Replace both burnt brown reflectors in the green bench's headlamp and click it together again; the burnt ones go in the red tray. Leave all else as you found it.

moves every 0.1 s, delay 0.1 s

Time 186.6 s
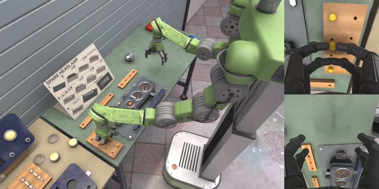C552 R528741515500600500583500444114t518435647i518565647m482565647r482435647e594689475 L456764379503600500448502415010t518514631i518488631m482495629r482506629e532698373

L502507500500500496500i498512493
L501508499i498512493
L502510500i498512493
L501510500i498512493
L501509500500500500500i498512493
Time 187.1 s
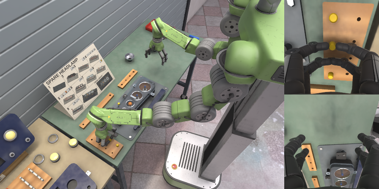C552 R528741515500600500583500444114t518435647i518565647m482565647r482435647e594689475 L457769379508600501448504415010t518514631i518488631m482495629r482506629e529697373

L501507500i498512493
L501505500i498512493
L501502500i497512493
Li497512493
Li497512493
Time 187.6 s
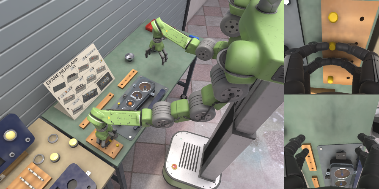C552 R528741515500600500583500444114t518435647i518565647m482565647r482435647e594689475 L457772379507600501448504415010t518514631i518488631m482495629r482506629e528697373

Li497512493
Lt500497499i499506497m500504498r500496498
Lt500500501i500501500m500501500r500499500
Lt500501500i500499500m500499500r500501500
Lt500502500i500499500m500499500r500502500
Lt500502499i500498500m500498499r500503500
Lt500503500i500497500m500498500
Lt500509501i500491499m500488500r500514501
Lt500512501i500491500m500485501r500520502
Lt500511501i500494500r500521501
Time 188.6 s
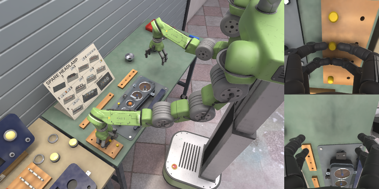C552 R528741515500600500583500444114t518435647i518565647m482565647r482435647e594689475 L457772379507600501448504415024t518521631i518481630m482487630r482512629e528697373

Lt500508501r500516501
Lt500509501r500507502
Lt500499500r500499502
Lt500493500
Lr500496501
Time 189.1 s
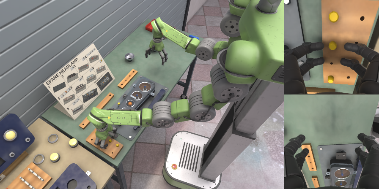C552 R528741515500600500583500444114t518435647i518565647m482565647r482435647e594689475 L457771379507600500448504415037t518530631i518477631m482477630r482526629e528697373

Lt500499499i500504499m500504499r500494500
Lt500499498i500508497m500508497r500491498
L503497500t500497497i500511495m500511495r500489496
L502489500t500498501i500497501m500497501r500502502
L501476500
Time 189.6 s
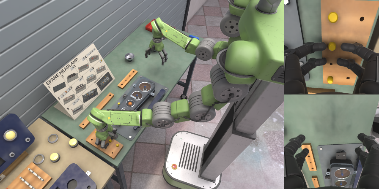C552 R528741515500600500583500444114t518435647i518565647m482565647r482435647e594689475 L457771379507600501448504415024t518524629i518484628m482484628r482517627e529697373

L501464500i500492503
L502458504500500501500
L503457511
L505466523500500501500
L506480538500499501500
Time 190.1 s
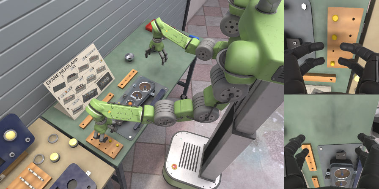C552 R528741514500600500583500444114t518435647i518565647m482565647r482435647e594689475 L457754381506600501448504415030t518523631i518478630m482478630r482522630e531693374

L508492547500499501500
L508497550500500502500
L509500551
L509499551500500502500
L509499550
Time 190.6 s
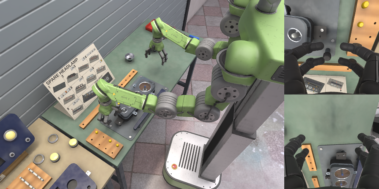C552 R528741515500600500583500444114t518435647i518565647m482565647r482435647e594689475 L461749405503600500448501414030t518523631i518477630m482477630r482522630e533691383

L509499550501499501500
L508500548501499501500
L507502543
L505508532500500501500
L503518517
